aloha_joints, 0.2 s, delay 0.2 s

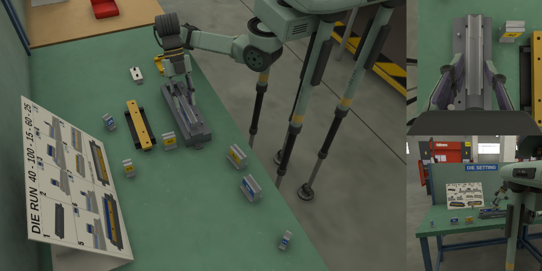R joints 62 76 -54 130 114 -97 -17, 560 76 92, 1 50 -86, 100 -2 0, 37. Torso joints 582. Base. Camera 806 840 824, -25 -61 -75, -92 38 0
[1.081, 1.333, -0.941, 2.267, 1.990, -1.701, -0.296, 0.31, 0.582, 0.000, 0.000, 0.000]

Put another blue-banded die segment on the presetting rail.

[0.978, 1.512, -0.937, 2.213, 2.091, -1.594, 0.113, 0.38, 0.580, 0.000, 0.000, 0.000]
